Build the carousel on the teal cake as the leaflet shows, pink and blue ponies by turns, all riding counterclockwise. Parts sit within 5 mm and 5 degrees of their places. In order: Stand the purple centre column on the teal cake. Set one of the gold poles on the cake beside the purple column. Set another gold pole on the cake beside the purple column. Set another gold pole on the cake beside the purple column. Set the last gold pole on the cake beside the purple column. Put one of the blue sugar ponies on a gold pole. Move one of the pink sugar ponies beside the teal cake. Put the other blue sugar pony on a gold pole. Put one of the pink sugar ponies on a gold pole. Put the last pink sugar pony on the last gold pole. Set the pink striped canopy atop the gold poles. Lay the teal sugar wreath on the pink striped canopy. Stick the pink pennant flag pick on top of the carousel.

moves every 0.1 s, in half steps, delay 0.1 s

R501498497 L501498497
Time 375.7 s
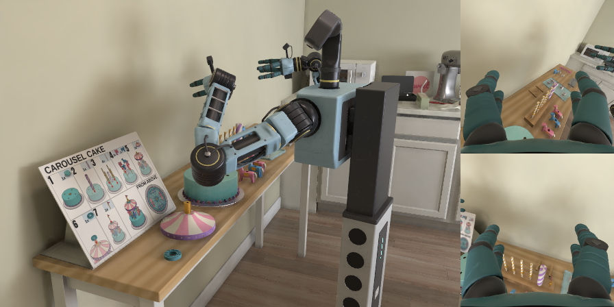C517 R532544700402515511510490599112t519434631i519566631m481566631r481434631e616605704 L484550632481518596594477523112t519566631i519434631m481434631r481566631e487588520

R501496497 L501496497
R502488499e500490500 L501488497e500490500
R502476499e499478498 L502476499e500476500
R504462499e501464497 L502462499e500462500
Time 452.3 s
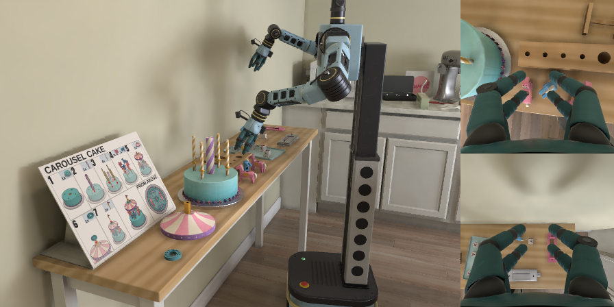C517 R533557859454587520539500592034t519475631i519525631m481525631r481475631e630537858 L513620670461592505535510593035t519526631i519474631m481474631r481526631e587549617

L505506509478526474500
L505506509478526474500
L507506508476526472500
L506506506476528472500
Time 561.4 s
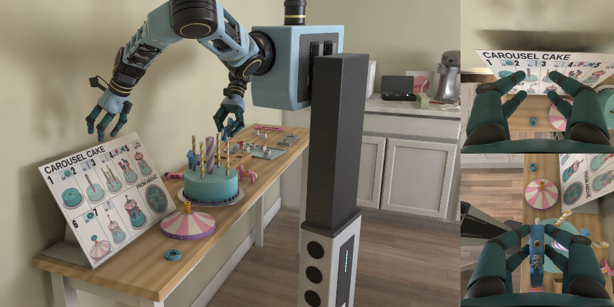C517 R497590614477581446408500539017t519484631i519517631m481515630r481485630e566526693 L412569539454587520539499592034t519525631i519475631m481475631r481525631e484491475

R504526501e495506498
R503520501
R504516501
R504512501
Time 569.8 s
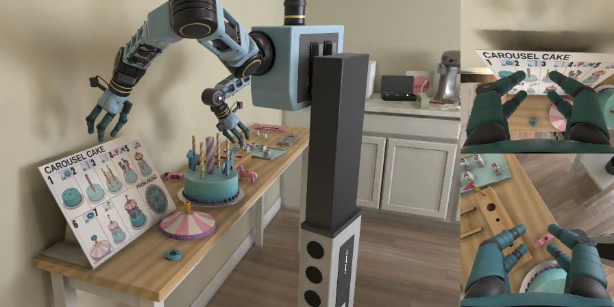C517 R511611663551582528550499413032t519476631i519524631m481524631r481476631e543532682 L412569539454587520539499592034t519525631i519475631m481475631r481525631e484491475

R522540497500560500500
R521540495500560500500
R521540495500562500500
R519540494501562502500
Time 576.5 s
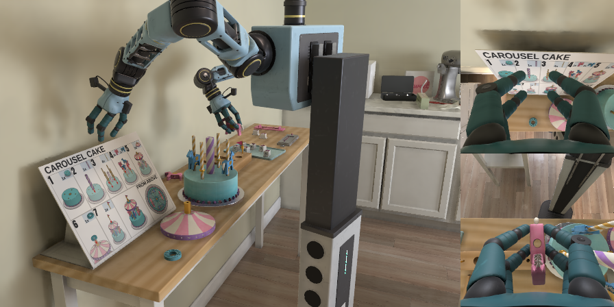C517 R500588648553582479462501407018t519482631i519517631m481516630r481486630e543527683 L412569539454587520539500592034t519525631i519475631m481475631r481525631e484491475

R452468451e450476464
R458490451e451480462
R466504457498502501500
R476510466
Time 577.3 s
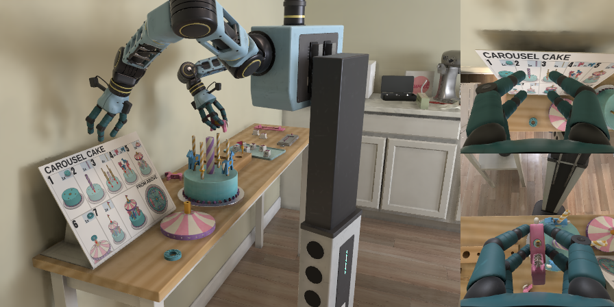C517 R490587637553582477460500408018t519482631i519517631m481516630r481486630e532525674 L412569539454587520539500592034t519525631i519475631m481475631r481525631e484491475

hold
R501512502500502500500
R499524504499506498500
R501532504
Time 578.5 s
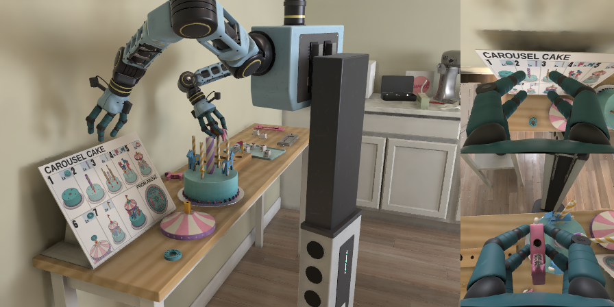C517 R489595637553581476458501409018t519482631i519517631m481516630r481486630e531529672 L412569539454587520539499592034t519525631i519475631m481475631r481525631e484491475

hold
R504520501498500501500
R504542501496500501500
R504560501r500501499
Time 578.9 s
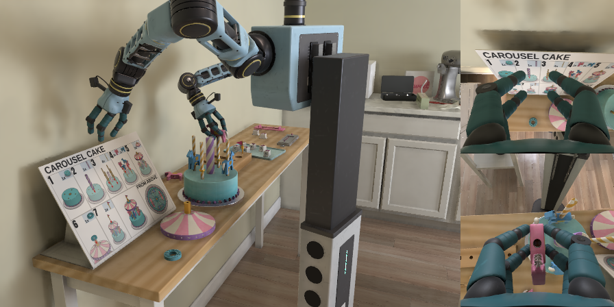C517 R489598637553581475458500409018t519482631i519517631m481516630r481486630e531531671 L412569539454587520539499592034t519525631i519475631m481475631r481525631e484491475

R504566501497500503500
R504568501497500503500
R504566501497500503500
R504558501
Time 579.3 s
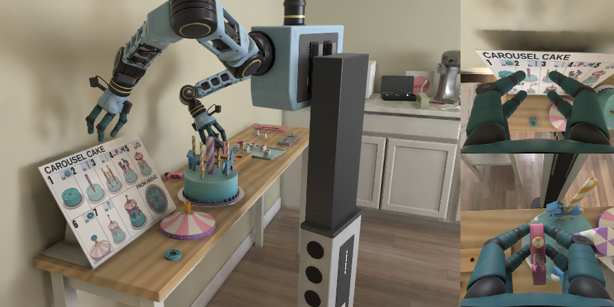C517 R490611637553581473458497410018t519482631i519517631m481516630r481486630e530537668 L412569539454587520539499592034t519525631i519475631m481475631r481525631e484491475

R504550501499500503500
R504540501499500503500
R504530501
R504518499
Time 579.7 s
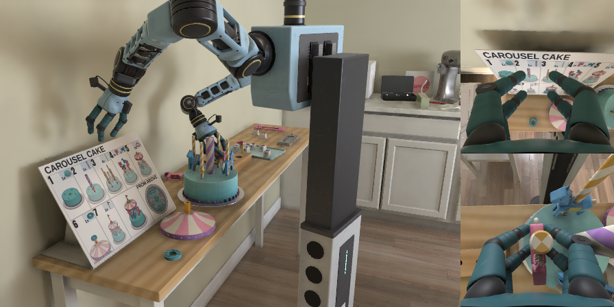C517 R490618637552581472458496410018t519482631i519517631m481516630r481486630e530541666 L412569539454587520539499592034t519525631i519475631m481475631r481525631e484491475

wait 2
Ri500497499m500499500r500501501
hold
Ri500498499
Rt500501500i500499500m500501500r500500499
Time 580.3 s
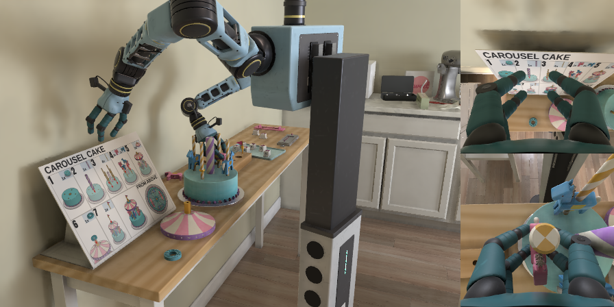C517 R490619637552581472458496410018t519482631i519517631m481515630r481487630e530541665 L412569539454587520539499592034t519525631i519475631m481475631r481525631e484491475

Rt500499500i500501500m500502500r500498499
Rt500497500i500504500m500504500r500496499
Rt500497500
Ri500504500r500497500
Rm500502500r500497501
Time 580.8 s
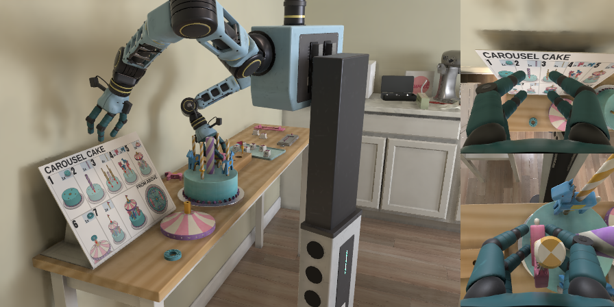C517 R490619637552581472458496410025t519479631i519520631m481519630r481483629e530541665 L412569539454587520539499592034t519525631i519475631m481475631r481525631e484491475

Rt500499500m500502501r500496501
Rm500502501
Rr500497501
hold
hold
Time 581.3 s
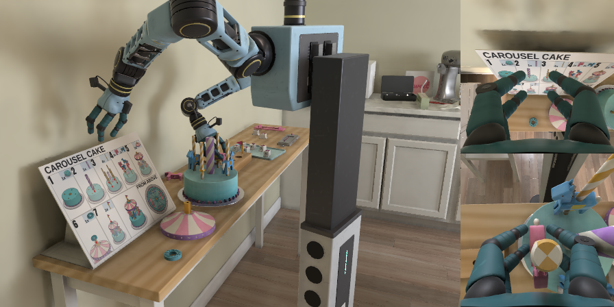C517 R490619637552581472458496410027t519479631i519522631m481521631r481479631e530541665 L412569539454587520539499592034t519525631i519475631m481475631r481525631e484491475

R503468501t500497500i500502500m500503500r500497500
R503436501
R503398501t500498500i500502500
R504380501
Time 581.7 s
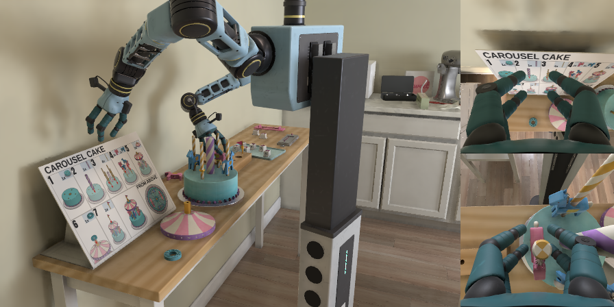C517 R490610637551581472458496410031t519476631i519523631m481523631r481477631e531537669 L412569539454587520539499592034t519525631i519475631m481475631r481525631e484491475

R504372501499496498500
R504376501499490498500
R503400508499474498500
R503430520499456498500e478450486
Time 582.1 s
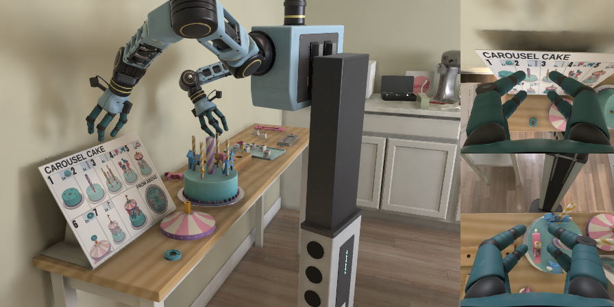C517 R490588638553582477466496406032t519476631i519524631m481524631r481476631e532526674 L412569539454587520539499592034t519525631i519475631m481475631r481525631e484491475

R503458533499444496500e470450474
R502476544501438497500e469450472
R502490550501438497500e476458474
R503500552502438499500e479462476
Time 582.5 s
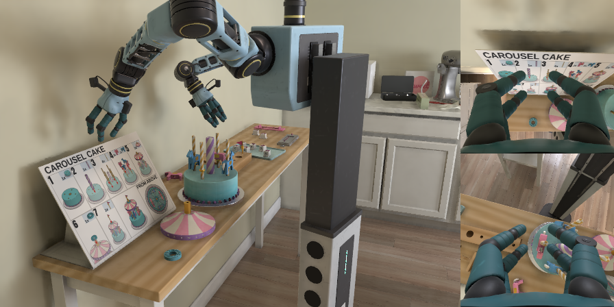C517 R490584646559581498501496400032t519476631i519524631m481524631r481476631e528518670 L412569538454587520539499592034t519525631i519475631m481475631r481525631e484491475

R503506552502438499500
R503512552503438501500
R502516550503438501500
R502520550503438501500
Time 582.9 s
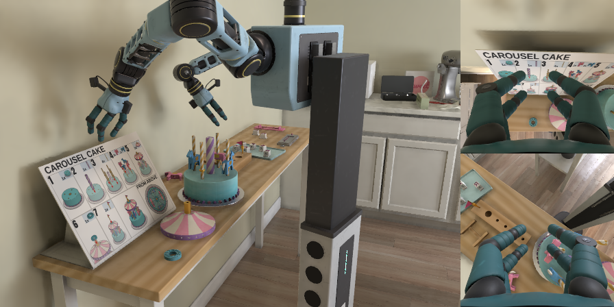C517 R489586655556581520538497407032t519476631i519524631m481524631r481476631e527514668 L412569539454587520539499592034t519525631i519475631m481475631r481525631e484490475

R504522547502438499500
R503524546500438500500
R505526545501440502500
R505528545501440502500
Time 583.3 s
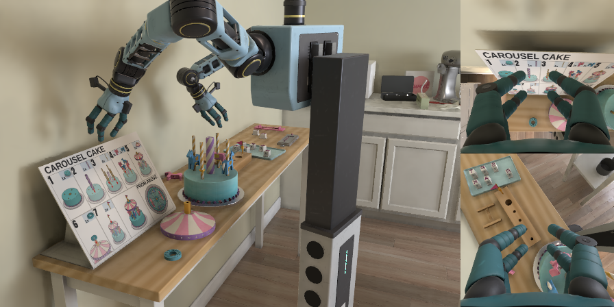C517 R489590663546581536565497424032t519476631i519524631m481524631r481476631e528513670 L412569539454587520539499592034t519525631i519475631m481475631r481525631e484490475

R505528545501440502500
R505528545501438502500
R505530545501438502500
R505530545501438502500
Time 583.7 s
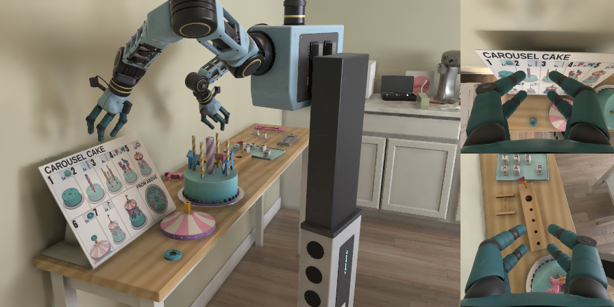C517 R489596671529581551588498453032t519476631i519524631m481524631r481476631e531512674 L412569539454587520539499592034t519525631i519475631m481475631r481525631e484490475

R505530545501440502500
R504530543501440502500e534500531
R507532544500440500500e545514539
R507532544500438500500e559526548
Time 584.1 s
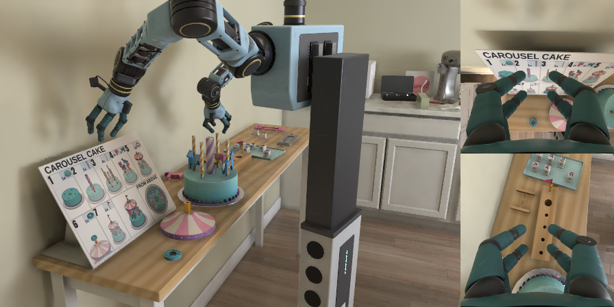C517 R488602680506581559600498492032t519476631i519524631m481524631r481476631e537512679 L412569539454587520539499592034t519525631i519475631m481475631r481525631e484490475

R505530547499438503500e565532548
R505530547499438503500e568526544
R505530547499440503500e574528542
R507530546501440502500e576526537 Le499506498
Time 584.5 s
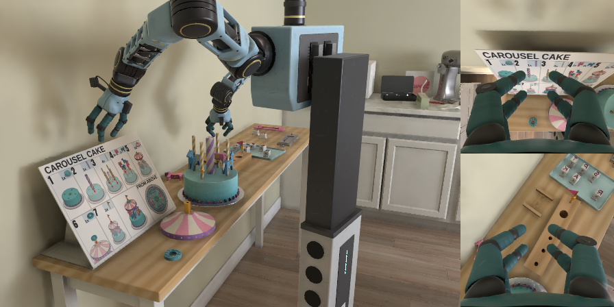C517 R488607687487581557597498524032t519476631i519524631m481524631r481476631e548516687 L412569539454587520539499592034t519525631i519475631m481475631r481525631e484491475

R507530546501438502500e584528535
R506530549501438502500e582524529
R507530551499438503500e580524523
R507530551499440503500e585528520
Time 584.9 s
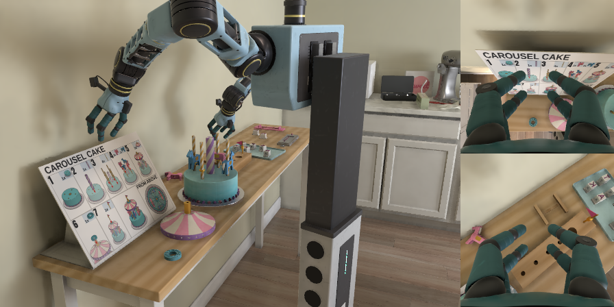C517 R488613696465581547579499561032t519476631i519524631m481524631r481476631e562521692 L412569539454587520539499592034t519525631i519475631m481475631r481525631e484491475

R505528551499438503500e579532513
R505528551499440503500e568528508
R505526551499444503500e556524504
R505522545499450503500e539518502
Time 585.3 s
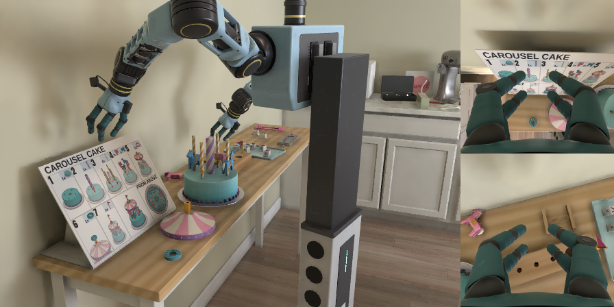C517 R488617703452581533556499583032t519476631i519524631m481524631r481476631e574525694 L412569539454587520539499592034t519525631i519475631m481475631r481525631e484491475

R503516535499462503500e525514500
R502510525501474502500e515508499
R503504514501486502500
hold
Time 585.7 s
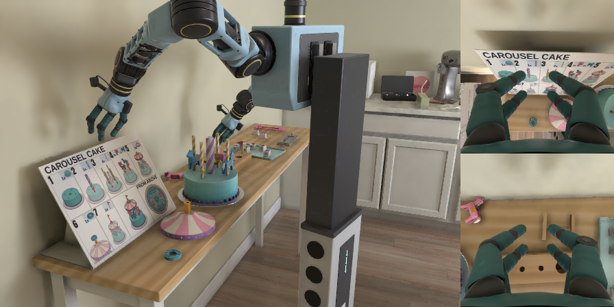C517 R488620708446581523539500592032t519476631i519524631m481524631r481476631e577527694 L412569539454587520539500592034t519525631i519475631m481475631r481525631e484491475

hold
hold
B500500501
B498500509
B495499523
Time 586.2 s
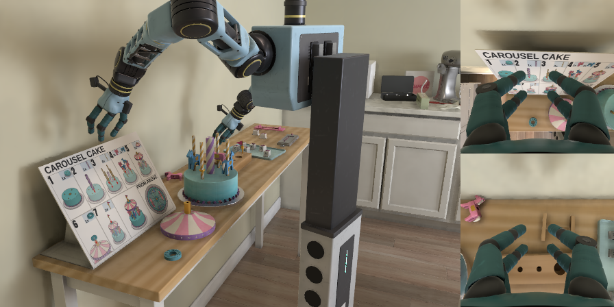C517 R487620708446581523538500592032t519476631i519524631m481524631r481476631e577527694 L412569538454587520539500592034t519525631i519475631m481475631r481525631e485491474

B492498540
B489497554
B486497564
B485497568
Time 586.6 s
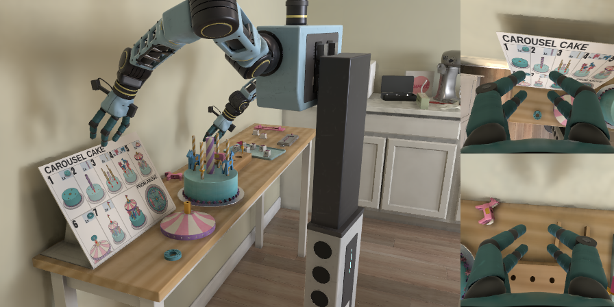C517 R474620696443581516526500596032t519476631i519524631m481524631r481476631e562527694 L421569518452587513527500596034t519525631i519475631m481475631r481525631e505491462

B486497568
B487497564
B488497555
B491498542
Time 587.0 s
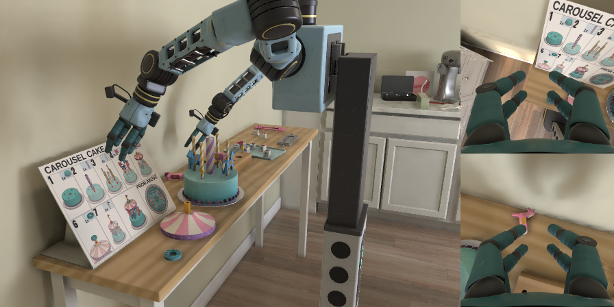C517 R455620672441581503505500600032t519476631i519524631m481524631r481476631e544527690 L441569487450587503506499600034t519525631i519475631m481475631r481525631e530491452

B495499526
hold
hold
hold
